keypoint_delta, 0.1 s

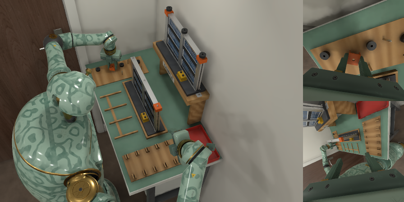R 89 934 542, -25 71 66, 26 70 -66, 69. L -222 1228 1213, 0 100 1, 98 0 -17, 32. Base. Camera 1259, 1 79 61, 100 -1 0

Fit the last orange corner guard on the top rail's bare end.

R500500499 L505478494494501494507501504 B500500500
